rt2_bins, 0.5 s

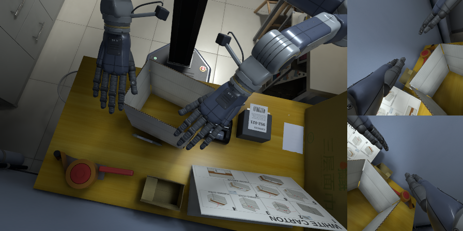R 525 -116 1095, 11 1 -99, 99 8 11, 29, tips 55 104 74, 27 143 96, 4 153 102, -18 144 98, -40 123 85. L 581 118 1093, 9 -6 -99, -81 57 -10, 29, tips 56 -104 74, 27 -144 97, 5 -153 102, -18 -145 98, -40 -123 85. Base. Camera 769 33 1645, -30 1 -95, -20 98 7

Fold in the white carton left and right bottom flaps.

0 128 128 128 128 128 128 177 128 128 128 128 128 128 128 128 128 128 128 128 128 128 128 128 128 128 128 128 128 0 106 231 159 124 139 136 127 144 133 132 137 132 135 127 127 128 128 128
